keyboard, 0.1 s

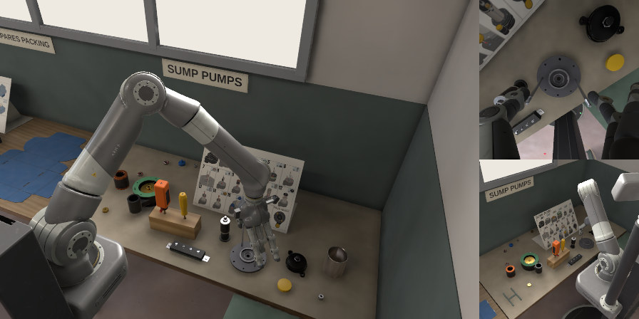R 76 907 785, 0 100 0, 45 0 -89, 112, tips 0 -68 176, 30 125 157, 0 66 178, -30 124 157. Base. Camera 1029, 3 59 81, 100 -4 0

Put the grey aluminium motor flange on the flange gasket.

> x2 thumb 0 2 0 middle 0 -2 0
